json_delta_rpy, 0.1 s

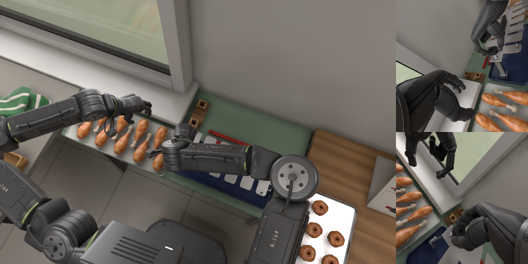R 433 107 944, 1 0 -100, 97 26 1, 21, tips 13 20 104, 20 54 105, 5 55 106, -8 36 47, -18 35 43. L 447 260 967, 0 0 -100, -82 57 0, 42, tips 12 -12 104, 20 -66 106, 5 -67 105, -8 -34 56, -18 -33 51. Base. Camera 172 -74 1839, 32 15 -93, 39 -92 -2

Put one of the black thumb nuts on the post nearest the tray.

{"right": {"position": {"x": -0.1, "y": 0.0, "z": -2.3}, "grip": 0.09}, "left": {"grip": 0.51}}
